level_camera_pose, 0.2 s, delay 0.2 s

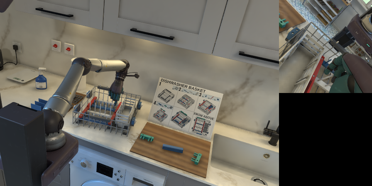R -44 777 1315, -4 100 2, -19 1 -98, 30, tips 15 15 125, 15 78 125, 6 43 74, -10 40 66, -21 40 59. Base. Camera 900, 6 47 88, 99 -13 0
R489694579496600502481501402030t500500500i500500500m500500500r500500500l500500500 B500500500

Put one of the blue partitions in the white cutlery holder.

R489693579496600501481500402031t500499500r500501500
